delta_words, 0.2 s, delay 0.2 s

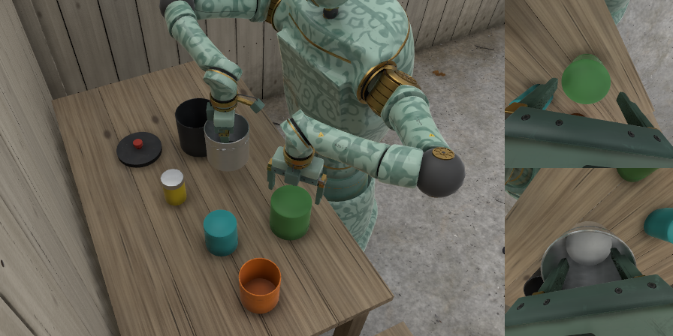R -69 932 899, 1 100 -1, -3 -1 -100, 78. L 103 951 736, 0 100 0, 92 0 -38, 110. Base. Camera 1090, 0 76 65, 100 0 0

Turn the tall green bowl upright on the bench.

R left 31 up 59 away 44 tipaway 0 open 3 L left 5 down 11 away 3 tipaway 0 B500500500
